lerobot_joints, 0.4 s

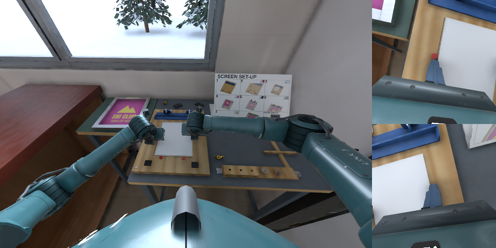R joints 73 19 -93 92 -137 77 83, 543 -41 33, 51 -3 -86, -5 -100 1, 0. L joints 36 30 -47 107 -155 88 47, 517 147 34, 50 -1 -87, -4 -100 -1, 0. Torso joints 373. Base. Head 0 43. Camera 112 0 506, 73 0 -68, 0 -100 0
{"right_j1.pos": 73.2, "right_j2.pos": 19.4, "right_j3.pos": -93.1, "right_j4.pos": 91.6, "right_j5.pos": -137.1, "right_j6.pos": 76.6, "right_j7.pos": 82.5, "right_grip.pos": 0, "left_j1.pos": 36.4, "left_j2.pos": 29.8, "left_j3.pos": -47.0, "left_j4.pos": 107.0, "left_j5.pos": -154.6, "left_j6.pos": 88.3, "left_j7.pos": 46.6, "left_grip.pos": 0, "t1.pos": 372.7, "forward.pos": 0.0, "left.pos": 0.0, "turn_left.pos": 0.0, "pan.pos": 0.0, "tilt.pos": 43.0}

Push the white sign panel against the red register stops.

{"right_j1.pos": 73.0, "right_j2.pos": 18.7, "right_j3.pos": -93.2, "right_j4.pos": 92.3, "right_j5.pos": -137.3, "right_j6.pos": 77.1, "right_j7.pos": 83.4, "right_grip.pos": 0, "left_j1.pos": 35.7, "left_j2.pos": 30.5, "left_j3.pos": -46.7, "left_j4.pos": 108.3, "left_j5.pos": -154.3, "left_j6.pos": 88.2, "left_j7.pos": 46.9, "left_grip.pos": 0, "t1.pos": 372.7, "forward.pos": 0.1, "left.pos": -0.1, "turn_left.pos": 0.0, "pan.pos": 0.0, "tilt.pos": 43.0}
